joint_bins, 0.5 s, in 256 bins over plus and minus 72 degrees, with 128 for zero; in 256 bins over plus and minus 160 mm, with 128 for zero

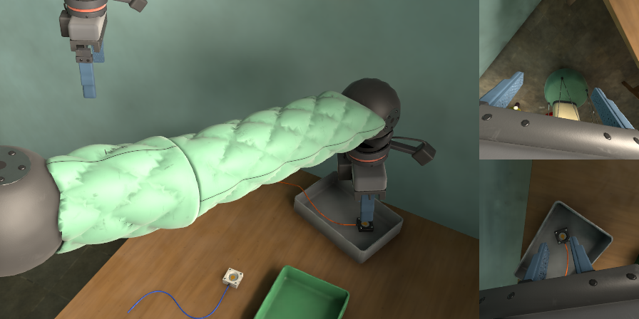R joints 79 6 -93 38 -100 72 -135, 1071 -35 54, 14 -2 -99, -19 -98 0, 34. L joints 48 49 -49 123 76 -108 59, 624 227 182, -9 -5 -99, -5 -100 5, 110. Torso joints 694. Camera 786 -603 733, 9 72 -69, 99 -12 0

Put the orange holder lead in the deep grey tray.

129 126 129 136 130 136 168 79 128 128 128 128 128 128 128 255 128
